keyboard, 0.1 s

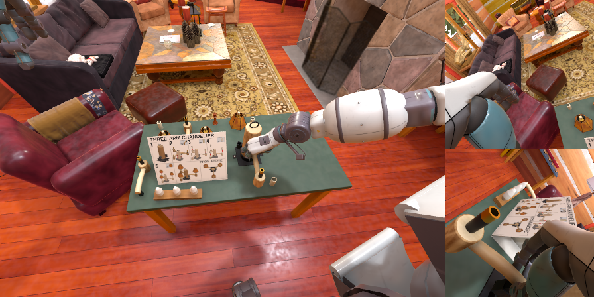R 142 662 460, -3 94 35, -99 2 -13, 14, tips 21 40 152, 33 76 154, 9 74 153. L -392 163 385, 0 100 0, 42 0 -91, 119, tips 22 14 152, 30 -130 154, 6 -130 154. Base. Camera 1448, 0 81 59, 100 0 0

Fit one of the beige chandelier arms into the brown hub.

R> d1 f3 w1 x14
